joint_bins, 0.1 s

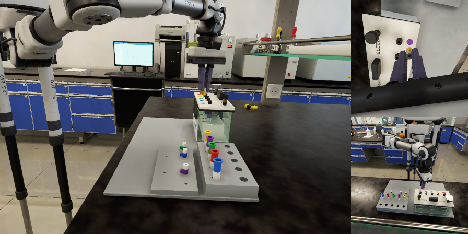R joints 27 106 -86 95 107 -92 -61, 721 197 191, -1 0 -100, -77 -64 0, 10. Torso joints 657. Base. Camera 845 -494 302, -29 91 -30, 95 31 4

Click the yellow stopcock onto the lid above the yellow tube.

116 129 126 121 129 128 132 0 128 128 128 128
